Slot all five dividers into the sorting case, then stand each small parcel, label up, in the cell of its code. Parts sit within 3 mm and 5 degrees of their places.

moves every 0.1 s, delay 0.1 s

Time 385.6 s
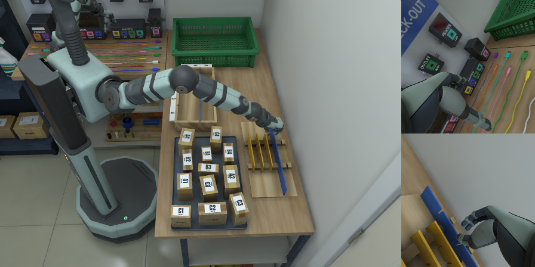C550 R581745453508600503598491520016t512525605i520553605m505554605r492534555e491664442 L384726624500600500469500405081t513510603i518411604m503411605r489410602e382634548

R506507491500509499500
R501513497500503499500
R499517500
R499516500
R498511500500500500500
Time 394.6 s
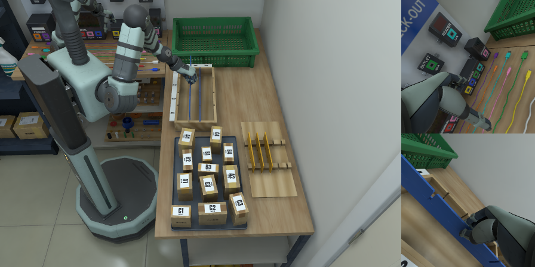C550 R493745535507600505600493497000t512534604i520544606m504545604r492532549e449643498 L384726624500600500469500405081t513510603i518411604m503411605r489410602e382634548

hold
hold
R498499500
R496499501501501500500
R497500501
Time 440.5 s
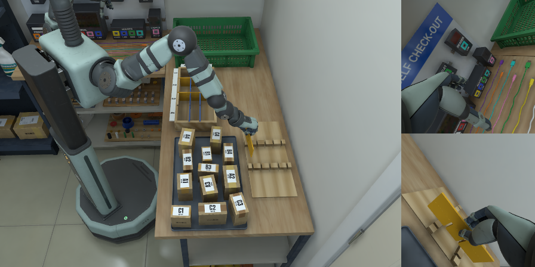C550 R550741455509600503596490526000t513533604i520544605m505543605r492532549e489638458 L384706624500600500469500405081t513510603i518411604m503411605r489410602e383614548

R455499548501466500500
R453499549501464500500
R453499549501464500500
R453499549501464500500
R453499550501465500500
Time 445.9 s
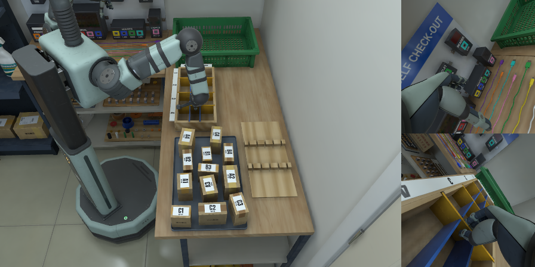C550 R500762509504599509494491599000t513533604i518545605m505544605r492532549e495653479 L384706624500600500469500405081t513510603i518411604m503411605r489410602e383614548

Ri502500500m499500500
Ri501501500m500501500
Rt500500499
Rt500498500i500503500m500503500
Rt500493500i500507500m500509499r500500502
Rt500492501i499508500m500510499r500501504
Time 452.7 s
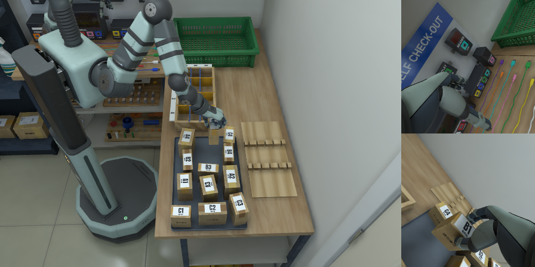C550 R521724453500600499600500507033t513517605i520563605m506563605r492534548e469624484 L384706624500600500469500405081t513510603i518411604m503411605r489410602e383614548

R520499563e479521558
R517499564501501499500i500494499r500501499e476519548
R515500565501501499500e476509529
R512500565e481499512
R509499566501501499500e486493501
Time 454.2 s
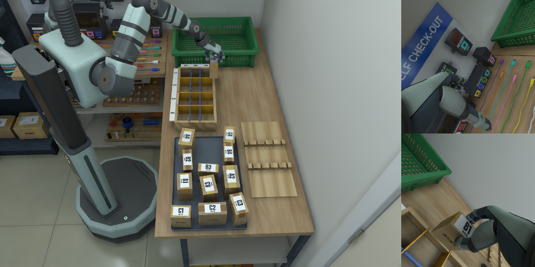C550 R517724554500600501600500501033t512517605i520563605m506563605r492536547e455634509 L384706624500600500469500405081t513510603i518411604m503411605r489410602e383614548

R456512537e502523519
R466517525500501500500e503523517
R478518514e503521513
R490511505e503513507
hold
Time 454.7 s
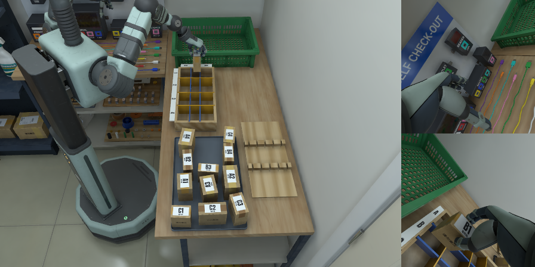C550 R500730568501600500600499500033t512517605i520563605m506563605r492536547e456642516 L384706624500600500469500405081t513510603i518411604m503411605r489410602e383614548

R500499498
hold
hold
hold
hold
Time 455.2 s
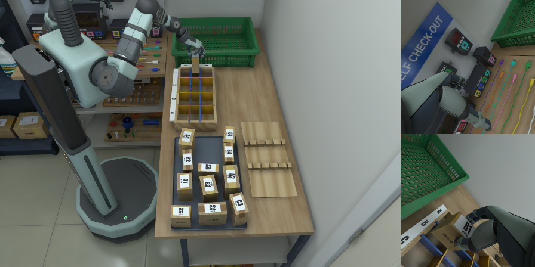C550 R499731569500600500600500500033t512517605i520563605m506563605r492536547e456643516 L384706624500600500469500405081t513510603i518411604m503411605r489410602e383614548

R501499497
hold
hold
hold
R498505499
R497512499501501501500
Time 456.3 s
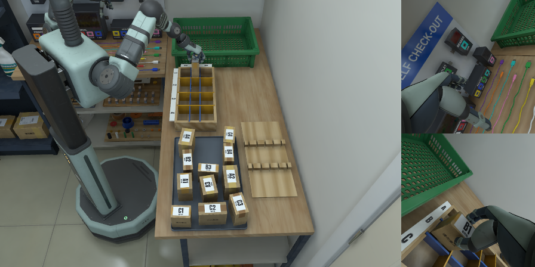C550 R499740569500600501600500499033t512517605i520563605m506563605r492536547e460649518 L384706624500600500469500405081t513510603i518411604m503411605r489410602e383614548

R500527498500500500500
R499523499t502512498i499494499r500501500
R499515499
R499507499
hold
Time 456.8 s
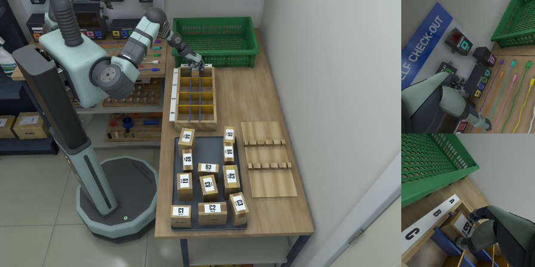C550 R499752569500600501600500499033t513517605i520563605m506563605r492536547e461658521 L384706624500600500469500405081t513510603i518411604m503411605r489410602e383614548

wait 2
Rt500509498i499495499m500496499
Rt500503500i500498500m500499500
Rt500499500i500501500m500501500
R500500498
Rt500499500i500501500m500501500
Ri500501500m500501500
Rt500497500i500503500m500503500
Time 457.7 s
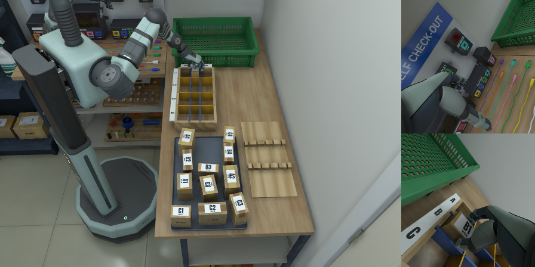C550 R499753569499600501600501499038t513515605i520565606m506565605r492536547e461658521 L384706624500600500469500405081t513510603i518411604m503411605r489410602e383614548

Rt500493500i500506500m500506500r500499502
Rt500494500i500505500r500498505
Ri500503500m500503500r500498506
Rr500498505
Rr500499504
R500498499
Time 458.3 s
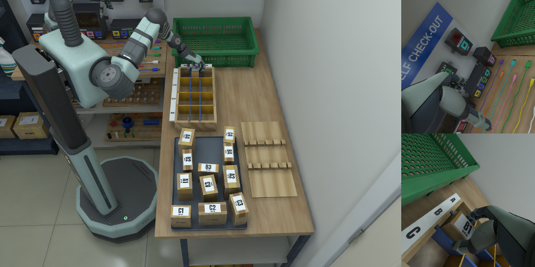C550 R499753569499600501600501499049t513509605i520570606m506570605r492534553e461658521 L384706624500600500469500405081t513510603i518411604m503411605r489410602e383614548

R500491499r500500502
R500482499
R501469497
R503460495500499500500
R510463486500496500500
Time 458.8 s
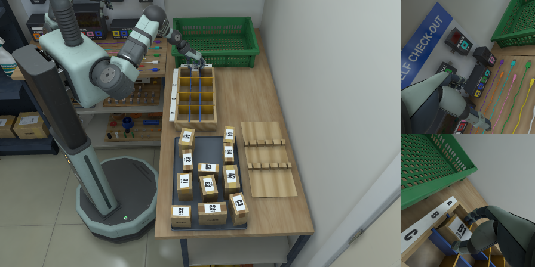C550 R499746569499600501600501499049t513509605i520570606m506570605r492534555e461653519 L384706624500600500469500405081t513510603i518411604m503411605r489410602e383614548

R518475475500493500500
R529487462500489500500
R536495454500487500500
R540499448500485500500
R540499447500485500500
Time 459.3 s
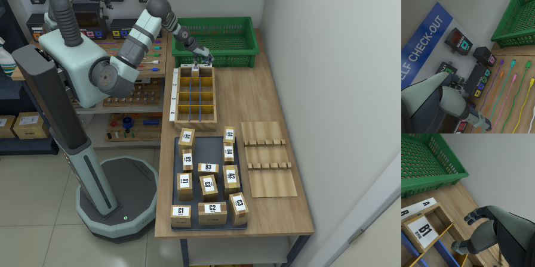C550 R512734552500600500599500516049t513509605i520570606m506570605r492534555e473637499 L384706624500600500469500405081t513510603i518411604m503411605r489410602e383614548

R539499448500485500500
R539500449500485500500
R537503452500486500500
R534507456500487500500
R525512467500490500500
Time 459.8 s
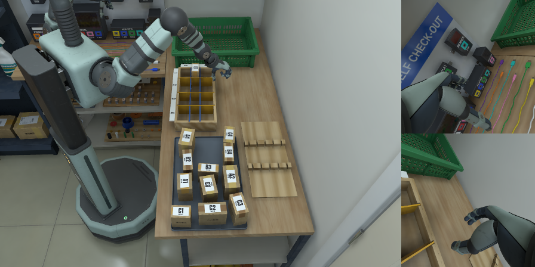C550 R533736526500600500591500541049t513509605i520570606m506570605r492534555e486636472 L384706624500600500469500405081t513510603i518411604m503411605r489410602e383614548

R516513480500494499500
R506509491
hold
hold
hold
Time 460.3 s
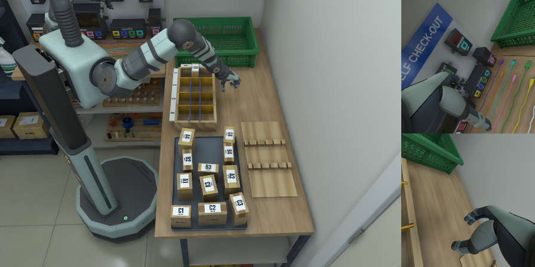C550 R539740518500600500588499548049t513509605i520570606m506570605r492534555e489639467 L384706624500600500469500405081t513510603i518411604m503411605r489410602e383614548

R499499499
hold
R499500500
hold
hold
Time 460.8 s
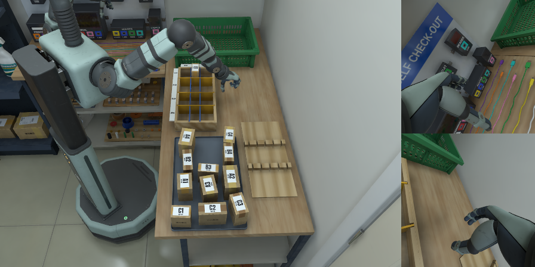C550 R539740518500600500588500548049t513509605i520570606m506570605r492534555e490639468 L384706624500600500469500405081t513510603i518411604m503411605r489410602e383614548

hold
B500500499
B500503492
B501508477
B502514460
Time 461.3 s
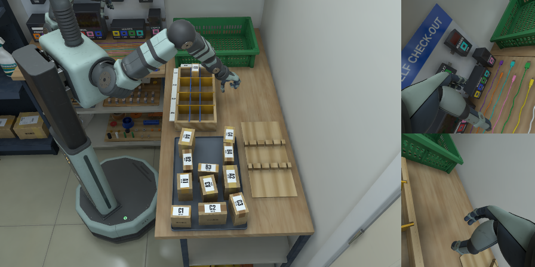C550 R539740517500600500588500547049t513509605i520570606m506570605r492534555e489639467 L386706624500600500468500405081t513510603i518411604m503411605r489410602e383614548

R498498501 B503519446
B504523436
B505526429
B505526428
B505525429
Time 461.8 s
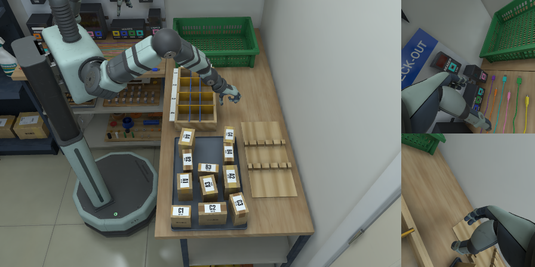C550 R536740492501600500596499527049t513509605i520570606m506570605r492534555e478639455 L409706629500600500448500414081t513510603i518411604m503411605r489410602e390614555

B504522437
B503518447
B502513461
B501507478
hold
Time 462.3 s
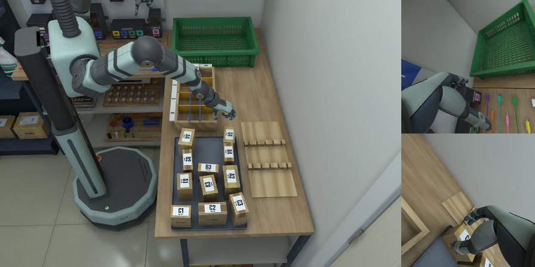C550 R529740470501600500600499507049t513509605i520570606m506570605r492534555e463639443 L432706629500600500432500426081t513510603i518411604m503411605r489410602e399614560

hold
hold
hold
hold
hold
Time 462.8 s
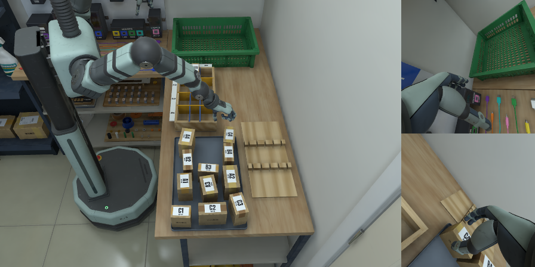C550 R529740469501600500600499507049t513509605i520570606m506570605r492534555e463639443 L432706629500600500432500426081t513510603i518411604m503411605r489410602e399614560

R500498494
R501497486500501500500
R502498473500502500500
R504499462500502500500
R506499451500503500500
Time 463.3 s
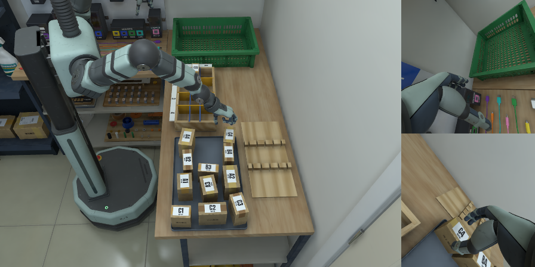C550 R530740462500600500600500505049t513509605i520570606m506570605r492534555e462639440 L432706629500600500432500426081t513510603i518411604m503411605r489410602e399614560

R506499445500503500500
R506499448500503500500
R505501455500503500500
R503504468500502500500
R501507481
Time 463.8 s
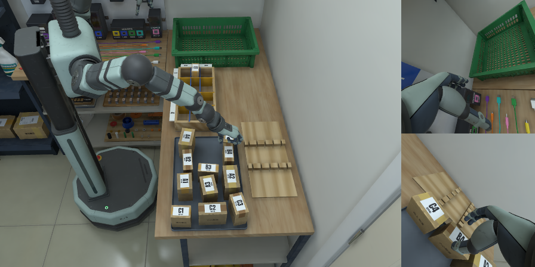C550 R534740436500600500600500500049t513509605i520570606m506570605r492534555e458642427 L432706629500600500432500426081t513510603i518411604m503411605r489410602e399614560

R500506492500501500500
hold
hold
hold
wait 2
R499498501
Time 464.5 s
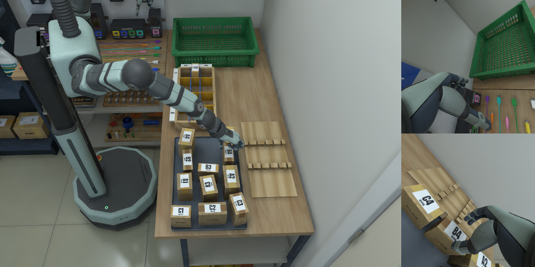C550 R534742433500600500600500499049t513509605i520570606m506570605r492534555e459645425 L432706629500600500432500426081t513510603i518411604m503411605r489410602e399614560

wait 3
R497504500
R497509499
R497515499
R498517499
R498516500
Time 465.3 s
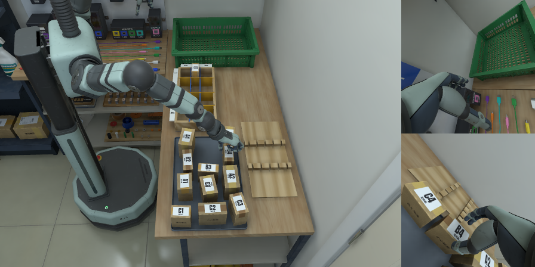C550 R534747432500600500600500499049t513509605i520570606m506570605r492534555e461648424 L432706629500600500432500426081t513510603i518411604m503411605r489410602e399614560

R499513500
R499507500
hold
hold
Rt500501500i500499500m500498500
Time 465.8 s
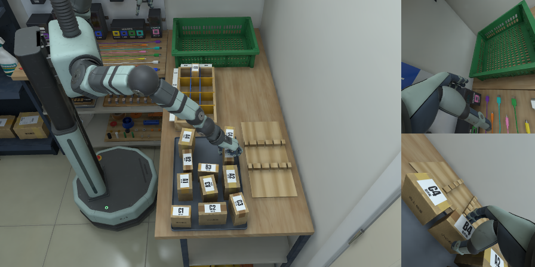C550 R534751432500600500600500499049t513509605i520570606m506570605r492534555e462650424 L432706629500600500432500426081t513510603i518411604m503411605r489410602e399614560

Rt500504500i500495500m500495500
hold
Rt500504500i500495500m500495500
Rt500504500i500495500m500495500
Rt500504500i500494500m500495500
Rt500504500i500494500m500495500
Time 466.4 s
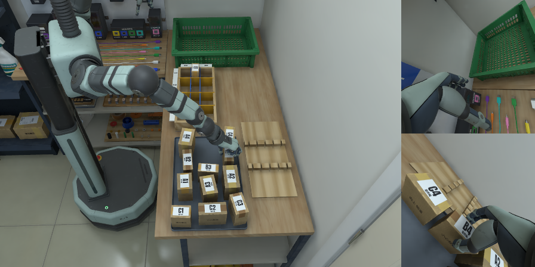C550 R534751432500600500600500499039t513513605i520564606m506564605r492534555e462650424 L432706629500600500432500426081t513510603i518411604m503411605r489410602e399614560

Rt500501500i500499500m500499500
Rt500507499i500498499m499499499r500500499
Rt500511498i499496499m499497499r500500498
R498498501t501513498i499495499m500495499r500500497
R499491501t501511498i499494499m500495499
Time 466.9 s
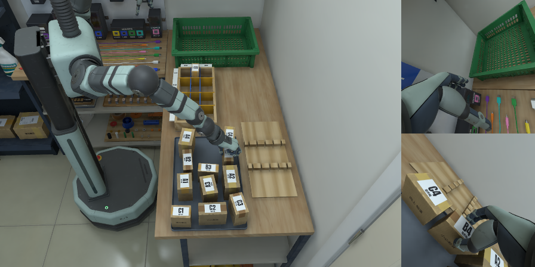C550 R534752432500600500600500499034t513515605i520562605m505562605r492534554e462650424 L432706629500600500432500426081t513510603i518411604m503411605r489410602e399614560

R499481501t501512498i500492499m500493498r500500498
R499464500r500500498
R498449500r500500498e480473499
R499439501e476469501
R498437501r500500498e477470504
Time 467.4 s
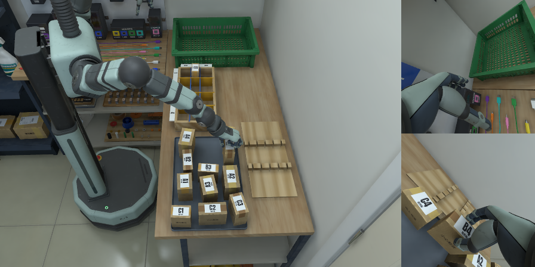C550 R534735432500600500600500499033t513515605i520561606m505561605r492534551e456642424 L432706629500600500432500426081t513510603i518411604m503411605r489410602e399614560

R496446506
R492459514
R484477528r500501498
R476489541
R470497551
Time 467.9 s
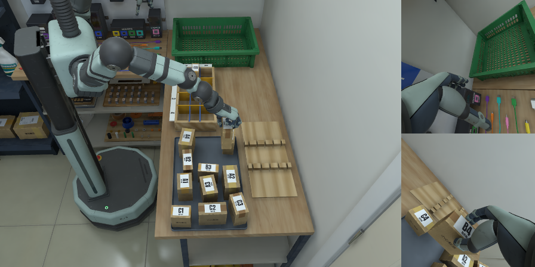C550 R528715443500600500600500499033t513515605i520561606m505561605r492534548e445627429 L432706629500600500432500426081t513510603i518411604m503411605r489410602e400614560

R467498556
R466499559r500501499
R466499559500499500500
R466503558
R467509557
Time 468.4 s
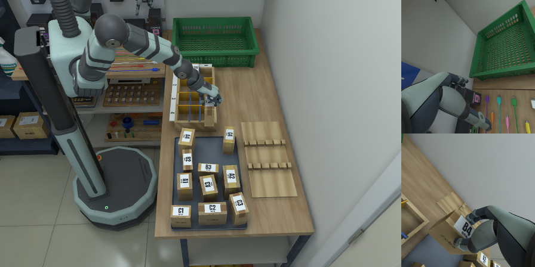C550 R513714470500600500600500500033t513515605i520561606m505561605r492535547e442620442 L432706629500600500432500426081t513510603i518411604m503411605r489410602e400614560

R469522554
R472532549e518509549
R478531536e518512540
R486522522e512511528
R493511509
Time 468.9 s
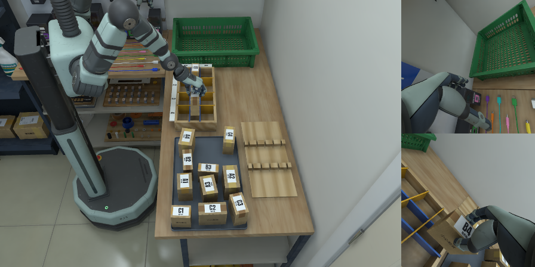C550 R499727494500600500600500500033t513515605i520561606m505561605r492536547e447621465 L432706629500600500432500426081t513510603i518411604m503411605r489410602e400614560

hold
hold
hold
hold
hold
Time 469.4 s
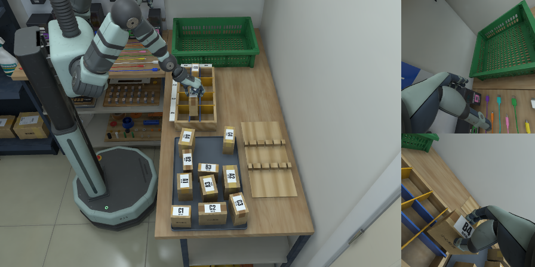C550 R498729496500600501600500500033t513515605i520561606m505561605r492536547e448622468 L432706629500600500432500426081t513510603i518411604m503411605r489410602e399614560

R500499499
R500499498
hold
hold
hold
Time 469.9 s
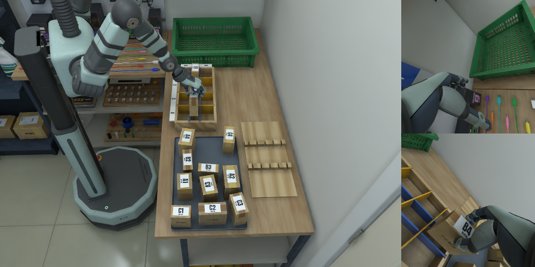C550 R499729495500600501600500500033t513515605i520561606m505561605r492536547e448622468 L432706629500600500432500426081t513510603i518411604m503411605r489410602e399614560

R501505501
R502512502501501500500
R501517502
R500519500
R499520499
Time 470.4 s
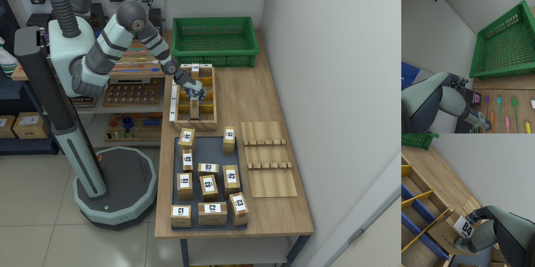C550 R499735496500600501600500499033t513515605i520561606m505561605r492536547e452625470 L432706629500600500432500426081t513510603i518411604m503411605r489410602e399614560

R499521499
R499525500
R499528500
R499524500
R499516499t502512498i498493498r499501500
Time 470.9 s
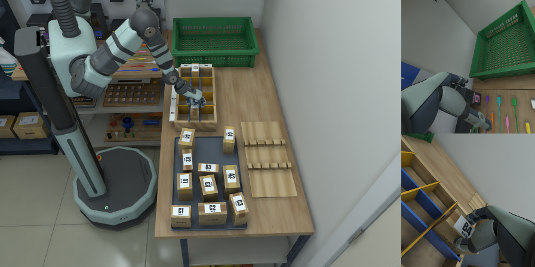C550 R500748496500600501600500499033t513515605i520561606m505561605r492536547e459634475 L432706629500600500432500426081t513510603i518411604m503411605r489410602e399614560

R499507499
hold
hold
hold
R499500500t501509498i500495499m500496499
Rt500503500i500498500m500499500
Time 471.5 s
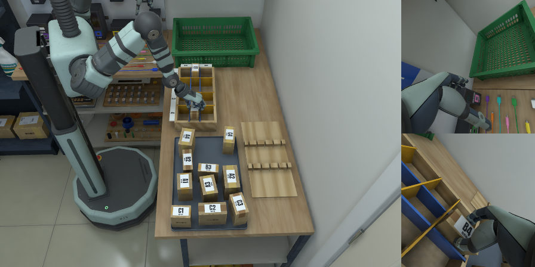C550 R500751496500600501600500499033t513515605i519561605m505561605r491536547e462637477 L432706629500600500432500426081t513510603i518411604m503411605r489410602e399614560

Rt500499500i500501500m500501500
hold
Ri500501500m500501500
Rt500499500i500501500m500501500
Rt500497500i500503500m500503500
Rt500495500i500506500m500506500r500499502
Rt500497500i500505500m500505500r501498505
Rt500499500r501498505
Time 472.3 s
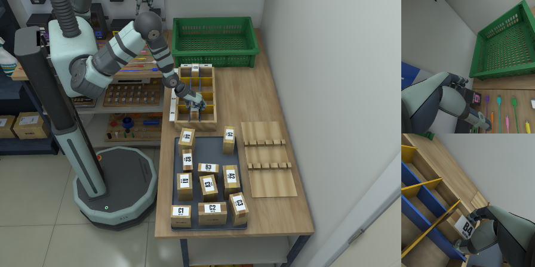C550 R499751496500600501600500499045t513510605i519567605m505567605r491535549e462637477 L432706629500600500432500426081t513510603i518411604m503411605r489410602e399614560

R499498499r501498505
R499492499r500499504
R500483499r500500503
R500470496500498500500
R501462490500495500500r500500501
